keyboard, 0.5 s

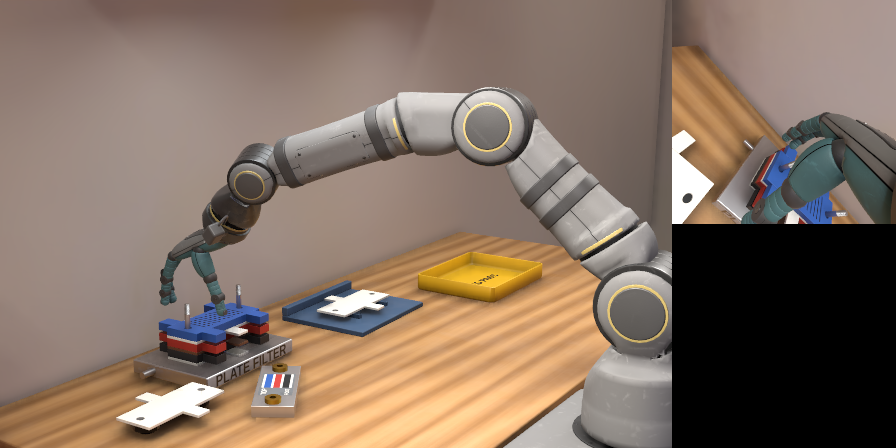R -196 412 1352, 0 100 2, -83 -1 56, 81, tips 13 -12 103, 18 85 105, 4 84 105. Base. Camera 1337, 0 22 98, 100 0 0

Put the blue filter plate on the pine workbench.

> d13 r4 w75 k1 x7 thumb 0 5 0 index 0 1 0 middle 0 -4 0
